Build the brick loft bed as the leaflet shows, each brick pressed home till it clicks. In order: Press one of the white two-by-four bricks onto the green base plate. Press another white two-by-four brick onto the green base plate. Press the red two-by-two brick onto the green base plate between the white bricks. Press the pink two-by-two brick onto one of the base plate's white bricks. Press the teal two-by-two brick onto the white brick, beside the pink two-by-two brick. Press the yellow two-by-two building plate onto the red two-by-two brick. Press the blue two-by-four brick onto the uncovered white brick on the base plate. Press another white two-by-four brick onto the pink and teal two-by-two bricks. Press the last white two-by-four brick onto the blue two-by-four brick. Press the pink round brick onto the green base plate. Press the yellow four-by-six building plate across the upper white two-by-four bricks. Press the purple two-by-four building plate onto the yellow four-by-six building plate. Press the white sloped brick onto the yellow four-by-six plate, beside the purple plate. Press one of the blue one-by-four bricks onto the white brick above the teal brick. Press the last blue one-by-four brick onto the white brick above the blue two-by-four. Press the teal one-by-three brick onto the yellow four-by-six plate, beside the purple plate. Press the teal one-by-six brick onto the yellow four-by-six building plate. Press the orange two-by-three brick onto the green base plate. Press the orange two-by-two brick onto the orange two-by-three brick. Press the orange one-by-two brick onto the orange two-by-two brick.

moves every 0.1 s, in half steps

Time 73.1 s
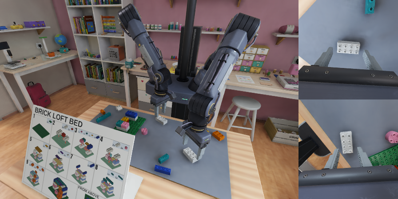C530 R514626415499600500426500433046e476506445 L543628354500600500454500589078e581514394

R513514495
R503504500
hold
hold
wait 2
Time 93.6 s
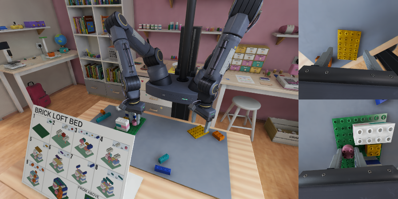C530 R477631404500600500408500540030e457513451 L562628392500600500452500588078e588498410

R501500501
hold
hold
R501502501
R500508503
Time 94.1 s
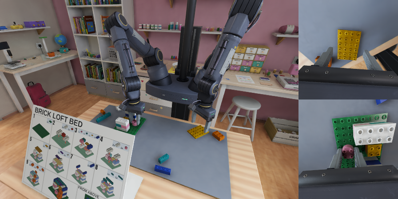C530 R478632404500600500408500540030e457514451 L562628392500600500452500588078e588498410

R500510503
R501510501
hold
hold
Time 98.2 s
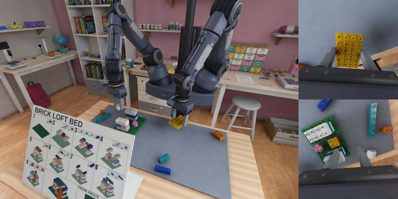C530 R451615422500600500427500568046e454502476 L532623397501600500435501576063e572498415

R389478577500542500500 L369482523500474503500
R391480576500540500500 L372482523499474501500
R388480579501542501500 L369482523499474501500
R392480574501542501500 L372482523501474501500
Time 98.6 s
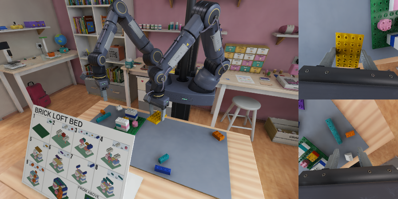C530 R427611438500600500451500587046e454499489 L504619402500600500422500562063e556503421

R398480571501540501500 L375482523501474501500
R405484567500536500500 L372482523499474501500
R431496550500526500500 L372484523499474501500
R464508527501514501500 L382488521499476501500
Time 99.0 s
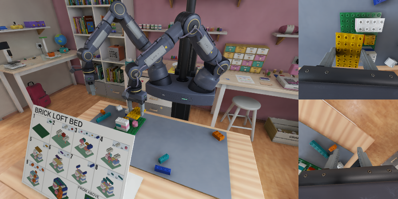C530 R410609451501600500472501596046e452500493 L477616407501600500411501546063e540512427

R488508510 L410498514500482503500
L445510509500490503500
R503498500499500501500 L477512504
L494508503
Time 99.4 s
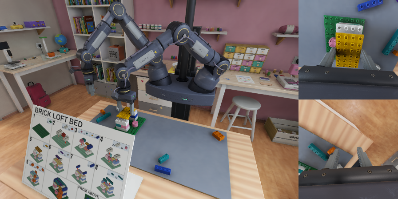C530 R408610451500600500473500596046e451500493 L466618409500600500408500540063e532521430

L503502500
hold
hold
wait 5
L504502498500498500500
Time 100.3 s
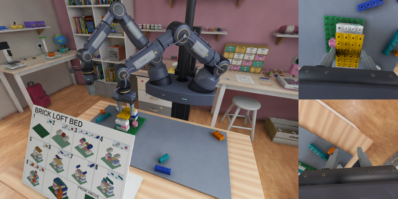C530 R408610451500600500473500596046e451500493 L466618409500600500408500540063e531521430

L504506498
L504508498
L504508501
L503506503
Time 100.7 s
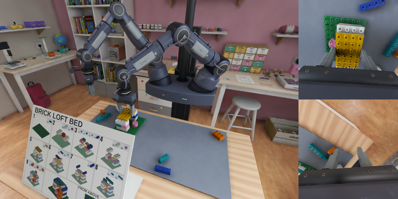C530 R408610451500600500473500596046e451500493 L466620408500600500408500539063e531522430

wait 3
L503502503500502500500
L502504504
hold
hold
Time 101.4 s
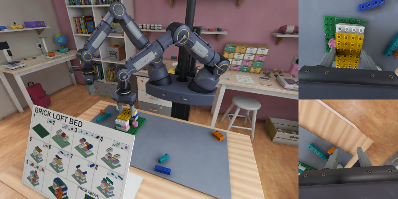C530 R409610451500600500473500596046e451500493 L466620409500600500408500540063e531522430

L504514504501500499500
L507524504
L509532505501500499500
L511540505501500496500
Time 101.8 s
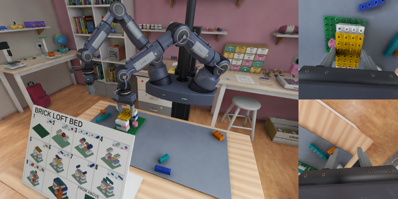C530 R409610451500600500473500596046e451500493 L466621409500600500408500540063e531522430

L511542505
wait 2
L507518504501500499500
L503502503500500500511
L503500503
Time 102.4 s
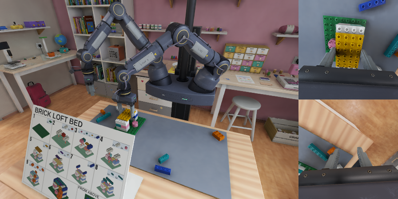C530 R408610451500600500473500596046e451501493 L466621409500600500408500540063e531523430

L502498504
hold
L501498501
hold
hold
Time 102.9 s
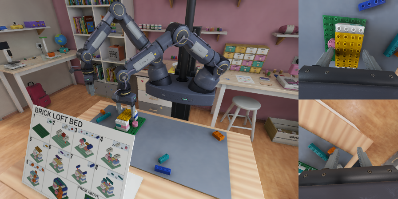C530 R408610451500600500473500596046e451500493 L466621409500600500408500540074e531523430

hold
L503482503
R504500498 L506466497501500501503
R506504479 L524468465501498501500
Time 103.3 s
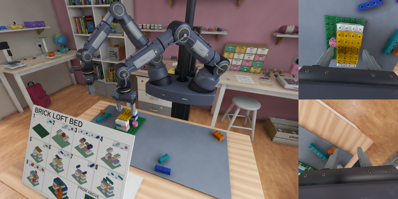C530 R409610451500600500473500596046e451500493 L467617408500600500408500540074e532521430

R510510452e481518477 L546482428500496500500
R514520415e472530454 L563494400500496500500
R517526385e468542432 L570500390500496500500
R521530369 L575510384500496500500
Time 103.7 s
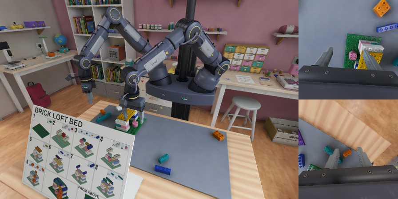C530 R411615430500600500473500596046e446506484 L480616386500600500407500537077e539518420

R521530369500500500500 L574516386500496500500
R522532368 L574520386500494500500
R520532371 L570522390
R520530373 L571522391499496499500
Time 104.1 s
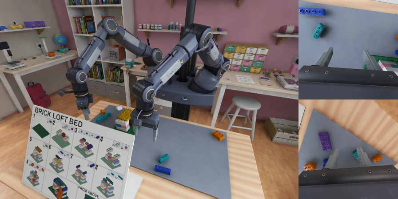C530 R415622402500600501473500596046e443518464 L495620362500600501406500534077e547522407

R520530382 L573522387497494500500
R516528416 L571524389499494501500
R508526453 L566524397500496500500
R502516483 L549524428
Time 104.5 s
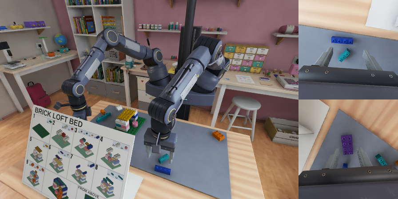C530 R417628386500600500473500596046e445530449 L509626339500600501405500531077e554532395

L527522462
L512514487
hold
hold
hold
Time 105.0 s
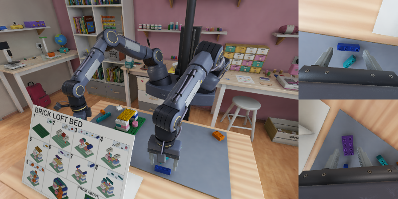C530 R417628386500600500473500596046e445531449 L511628336500600500405500531077e555536392

hold
R503512500
R503528500
R501536501
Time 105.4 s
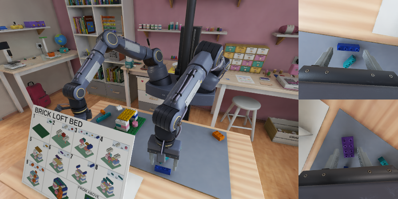C530 R417632386500600500473500596046e444533448 L511628336500600500405500531077e555536392

R501532501
R501518501
R501506501
hold
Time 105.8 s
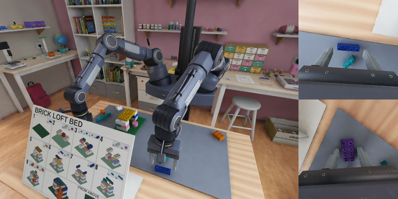C530 R417636386500600500473500596046e444535447 L511628336500600500405500531077e555536392

R501498501500500500460
R503498500500500500460
R503498500500500500460
hold
hold
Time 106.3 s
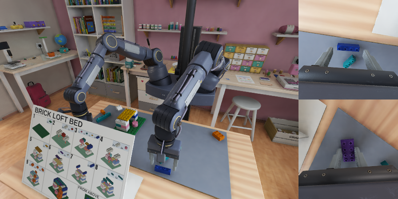C530 R417636386500600500473500596032e444536447 L511628336500600500405500531077e555536392

R501498501499500501469
hold
R501498501500500500500
hold
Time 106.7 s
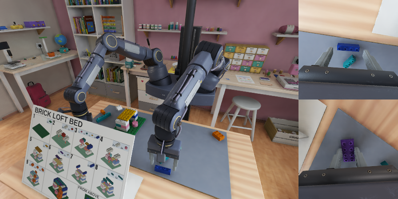C530 R417636386500600500473500596031e444535447 L511628336500600500405500531077e555536392

hold
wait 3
R504480501
R506460503
R514446505500494500500e503468517
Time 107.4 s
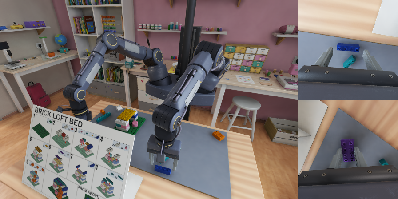C530 R417632386500600500473500596031e444533448 L511628336500600500405500531077e555536392

R527444512500486500500e506460522
R552450521501472501500e512448528
R576456530501460501500
R595458536500452500500
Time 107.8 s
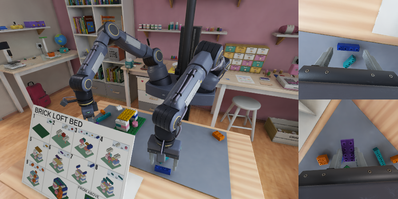C530 R425623389500600500459500591031e447522454 L511628336500600500405500531077e555536392

R605456540500446500500
R608462543501444499500
R608470543501444499500
R605480540500446500500
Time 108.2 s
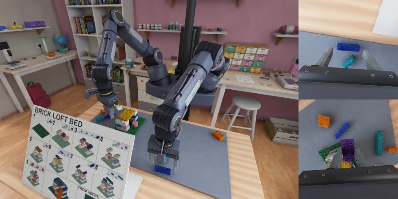C530 R447615398500600500427500568031e453509462 L511628336500600500405500531077e555536392

R596488538500450500500
R567502527501464499500
R540514516501480499500
R519516506501492499500
